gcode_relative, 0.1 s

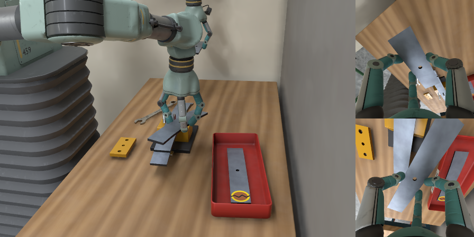R 516 -43 966, -6 3 -100, 95 -31 -7, 44, tips 0 -32 147, 17 22 143, -19 23 143. L 465 480 1039, 0 1 -100, 100 0 0, 49, tips 0 34 148, 27 -20 145, -22 -20 144. Base. Camera 698 -824 1368, -21 87 -44, 98 21 -4

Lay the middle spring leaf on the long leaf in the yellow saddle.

T1 G91 G1 X-6.4 Y16.5 Z0.8 A0.2 B0.1 C4.1 S28.6
T2 G91 G1 X0.0 Y0.0 Z0.0 A0.0 B0.0 C0.0 S33.6
